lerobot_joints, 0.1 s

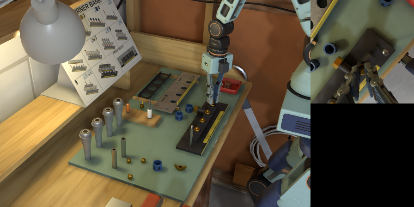R joints -5 25 -12 136 16 20 16, 355 -35 84, 0 1 -100, -61 -79 -1, 12. Torso joints 378. Base. Camera 55 1199 835, 34 -78 -53, -91 -41 2
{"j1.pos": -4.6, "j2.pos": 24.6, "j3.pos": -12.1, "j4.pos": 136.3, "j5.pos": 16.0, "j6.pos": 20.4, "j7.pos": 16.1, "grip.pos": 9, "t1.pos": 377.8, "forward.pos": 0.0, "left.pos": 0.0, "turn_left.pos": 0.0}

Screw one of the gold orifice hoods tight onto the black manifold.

{"j1.pos": -11.0, "j2.pos": 25.9, "j3.pos": -19.3, "j4.pos": 136.1, "j5.pos": 24.4, "j6.pos": 21.3, "j7.pos": 36.7, "grip.pos": 0, "t1.pos": 377.5, "forward.pos": -0.1, "left.pos": 0.1, "turn_left.pos": 0.0}
